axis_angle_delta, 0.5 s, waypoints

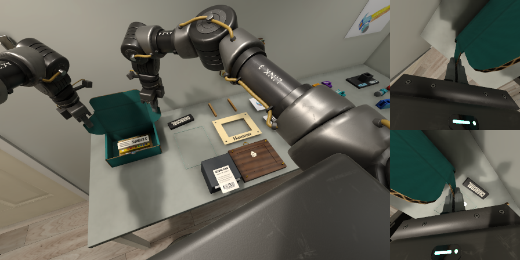R 655 -107 167, 3 4 -100, 79 -61 0, 2. L 685 152 167, 3 -4 -100, -91 -41 -1, 2. Base. Head -26 52. Camera 118 -33 669, 56 -27 -78, -44 -90 0

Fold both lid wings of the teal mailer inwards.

right position: -1.6 2.3 0.0; rotation: 0.00 -0.01 -1.00 38.8; gripper: 0.0
left position: -1.9 -1.7 0.0; rotation: -0.02 0.00 1.00 38.7; gripper: 0.0
base: 0.0 0.0 0.0
